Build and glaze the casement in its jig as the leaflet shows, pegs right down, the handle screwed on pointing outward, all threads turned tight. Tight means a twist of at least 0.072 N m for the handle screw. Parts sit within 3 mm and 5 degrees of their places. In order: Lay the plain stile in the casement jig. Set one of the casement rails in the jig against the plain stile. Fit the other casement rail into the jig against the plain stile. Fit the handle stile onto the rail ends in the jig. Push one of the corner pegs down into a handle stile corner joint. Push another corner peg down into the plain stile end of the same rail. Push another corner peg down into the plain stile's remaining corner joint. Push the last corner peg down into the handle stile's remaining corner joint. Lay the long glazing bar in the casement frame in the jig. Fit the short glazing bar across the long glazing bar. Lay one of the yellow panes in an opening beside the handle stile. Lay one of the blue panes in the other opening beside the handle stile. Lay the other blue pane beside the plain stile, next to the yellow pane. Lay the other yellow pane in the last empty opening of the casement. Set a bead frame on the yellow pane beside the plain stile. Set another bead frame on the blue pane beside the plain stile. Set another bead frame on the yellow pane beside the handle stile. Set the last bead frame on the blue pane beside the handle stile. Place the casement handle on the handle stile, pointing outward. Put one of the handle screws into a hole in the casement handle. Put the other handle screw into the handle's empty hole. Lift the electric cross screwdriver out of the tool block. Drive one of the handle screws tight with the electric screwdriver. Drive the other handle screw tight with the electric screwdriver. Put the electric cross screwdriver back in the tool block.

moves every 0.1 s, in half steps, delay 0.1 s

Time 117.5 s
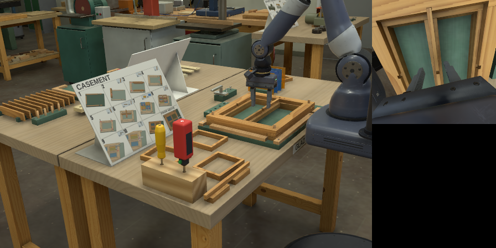C522 R565640637500600499410500543051e605510618

R466472399497430503500
R466484398497430505500
R464492398495428506500
R463498396496428507500
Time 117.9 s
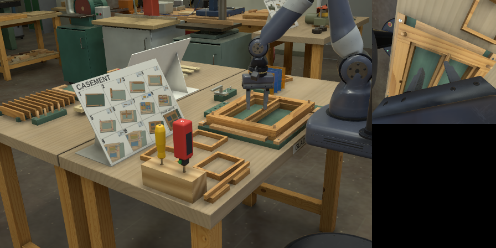C522 R557635615498600497400498492051e607508608

R464500398498430507500
R464500398498430507500
R464500400498430507500
R464500400498428509500
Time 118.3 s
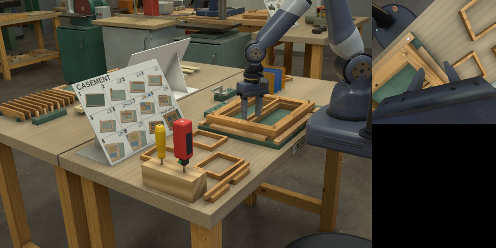C522 R549635593496600495419493442051e604509599

R464500398498428509500
R463498396498428509500
R464500398498430509500
R464500398499428511500
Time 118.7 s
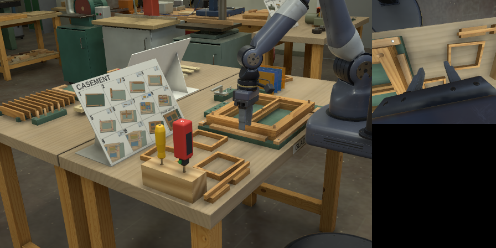C522 R541635570493599492460490409051e599512591

R464500398500428513500
R464498398501430512500
R462500401501430512500
R462508401501430512500
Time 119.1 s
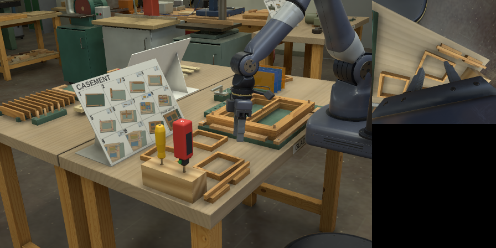C522 R532635548491599489514490401051e594516581

R465518402501432512500
R468530405501436512500
R471536415503442512500
R476536432503452512500
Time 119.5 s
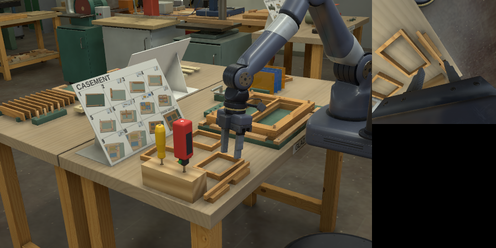C522 R525640527489598486560495420051e587524570

R481530449500462508500
R488520466500474506500
R491514478499484504500
R497506490
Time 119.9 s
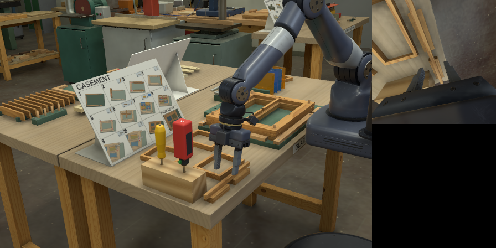C522 R521646517488598484579500439051e582533562

R499500498
hold
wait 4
R498516501
R495534497
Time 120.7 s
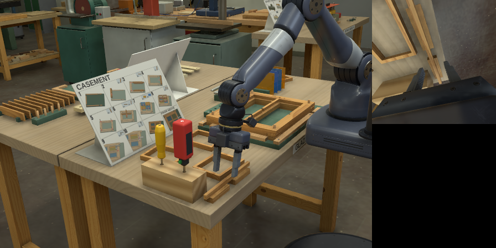C522 R520647516488598484580500440051e581534561

R495542497
R496538495
R497532497
R498522499
